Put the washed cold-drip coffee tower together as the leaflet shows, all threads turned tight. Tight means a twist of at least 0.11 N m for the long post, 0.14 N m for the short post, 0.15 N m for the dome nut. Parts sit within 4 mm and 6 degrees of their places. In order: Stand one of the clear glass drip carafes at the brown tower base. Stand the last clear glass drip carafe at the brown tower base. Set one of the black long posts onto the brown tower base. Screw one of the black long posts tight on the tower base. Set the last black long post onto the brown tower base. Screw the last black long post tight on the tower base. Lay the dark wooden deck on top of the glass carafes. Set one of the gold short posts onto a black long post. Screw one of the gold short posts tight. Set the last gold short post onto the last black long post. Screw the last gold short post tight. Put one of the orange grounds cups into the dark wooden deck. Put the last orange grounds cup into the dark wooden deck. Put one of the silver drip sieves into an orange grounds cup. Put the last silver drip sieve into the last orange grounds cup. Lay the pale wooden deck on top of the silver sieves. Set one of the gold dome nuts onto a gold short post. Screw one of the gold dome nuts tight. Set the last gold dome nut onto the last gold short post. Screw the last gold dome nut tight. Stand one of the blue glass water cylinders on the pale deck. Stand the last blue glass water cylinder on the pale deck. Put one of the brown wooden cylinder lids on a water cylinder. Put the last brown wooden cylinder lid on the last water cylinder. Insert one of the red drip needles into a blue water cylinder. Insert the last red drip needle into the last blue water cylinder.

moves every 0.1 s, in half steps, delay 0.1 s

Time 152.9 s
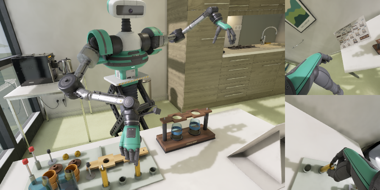C523 R488617369500600500496500400007t515531624i515562625m506544570r490540562l479539556e411559430 L629526526500600500438500578096t515512623i521394624m504394625r487393622l472396602e572516606

Rm500500497l500500498
R500490500m500500497r500500497l500501498
R500472500e497486492
R505452503m500500497r500501498l500501498
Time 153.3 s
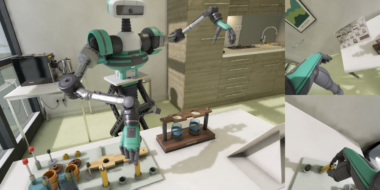C523 R488616369500600500496500400007t515531624i515562625m507544566r491540559l479540553e411559430 L629526526500600500438500578096t515512623i521394624m504394625r487393622l472396602e572516606

R514438509500498500500
R534438518500490500500
R559448529500478500500m500501499r499501499l500501499
R581460539500468500500
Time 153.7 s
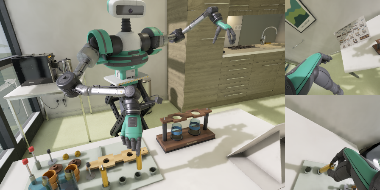C523 R491605371500600500499500400007t515531624i515562625m507544563r491541557l479541551e411556428 L629526526500600500438500578096t515512623i521394624m504394625r487393622l472396602e572516606

R590464544500464500500
R591466546500464500500r500502499e549498489
R590466548500464500500e551494490
R588466549501464498500
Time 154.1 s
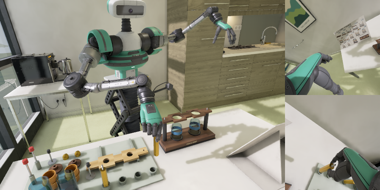C523 R510596380500600500524500403007t515531624i515562625m507545562r490542556l478542551e421556426 L629526526500600500438500578096t515512623i521394624m504394625r487393622l472396602e572516606

R586466553501464498500
R584470556502464501500
R583468558500464500500
R581466564501464498500
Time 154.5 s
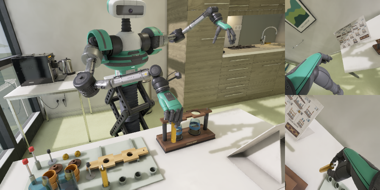C523 R529589391499600500549501413007t515531624i515562625m507545562r490543556l478542551e433556425 L629526526500600500438500578096t515512623i521394624m504394625r487393622l472396602e572516606

R578468565501464498500e553488500
R576468566501464498500e554484503
R575468567501464498500
R575468572501464498500
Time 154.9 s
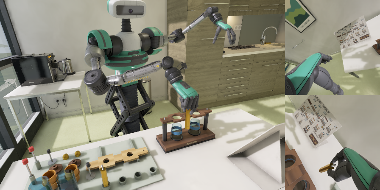C523 R547583405499600500571501430007t515531624i515562625m507545562r490543556l478542551e446553426 L629526526500600500438500578096t515512623i521394624m504394625r487393622l472396602e572516606

R572470573500464500500
R570468572500466500500
R568470568501466498500
R562472566501468498500
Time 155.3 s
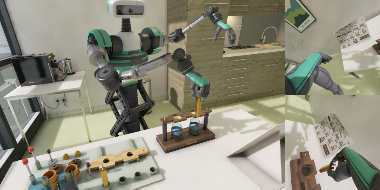C523 R563576420499600500588501452007t515531624i515562625m507545562r490543556l478542551e459550429 L629526526500600500438500578096t515512623i521394624m504394625r487393622l472396602e572516606

R554476560501472498500
R545478550499476497500
R537482539499482497500
R528486530501486498500e524482511
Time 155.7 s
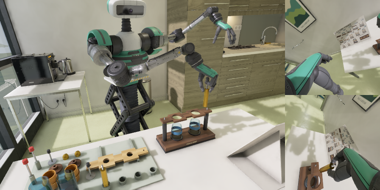C523 R576571433499600500596500472007t515531624i515562625m507545562r490543556l478542551e471546434 L629526526500600500438500578096t515512623i521394624m504394625r487393622l472396602e572516606

R519490522500490500500
R509492513500494500500
R504498506
hold
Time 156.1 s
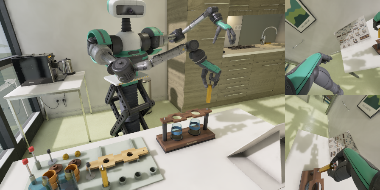C523 R580569438500600500598500480007t515531624i515562625m507545562r490543556l478542551e475543436 L629526526500600500438500578096t515512623i521394624m504394625r487393622l472396602e572516606

hold
hold
R498500499
R498506499
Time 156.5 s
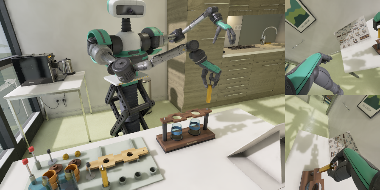C523 R580569439500600500598500480007t515531624i515562625m507545562r490543556l478542551e475543436 L629526526500600500438500578096t515512623i521394624m504394625r487393622l472396602e572516606

R499510502
R499510502
R500508500
R498510499
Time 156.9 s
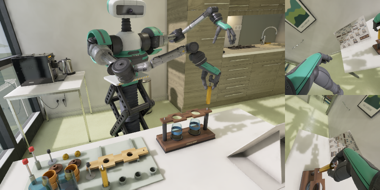C523 R580571439500600500598500480007t515531624i515562625m507545562r490543556l478542551e475544436 L629526526500600500438500578096t515512623i521394624m504394625r487393622l472396602e572516606

R498510499
R500510500
R500510500
R499510502
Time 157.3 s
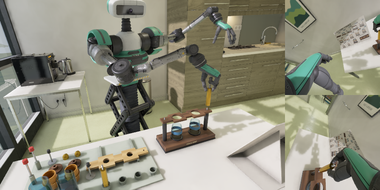C523 R580574439500600500598500480007t515531624i515562625m507545562r490543556l478542551e474546436 L629526526500600500438500578096t515512623i521394624m504394625r487393622l472396602e572516606

R500510500
R500510500t500520493
R498510499
R497510501
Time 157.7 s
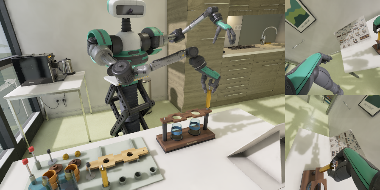C523 R580576439500600500598500480007t514531624i515562625m507545562r490543556l478542551e474547437 L629526526500600500438500578096t515512623i521394624m504394625r487393622l472396602e572516606

R499510502
R500510500t503519493
R500510500
R500510500
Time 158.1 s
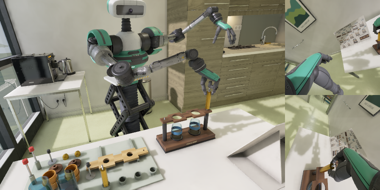C523 R580579439500600500598500480007t513531624i515562625m507545562r490543556l478542551e474548437 L629526526500600500438500578096t515512623i521394624m504394625r487393622l472396602e572516606

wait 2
Rt502518494i503482494
Rt501506498i501494498m500500501r500500501l500500501
Rt500495500i500505500m500500502r500499502l500499502
Rt498496500i503504500m500500503r500499503
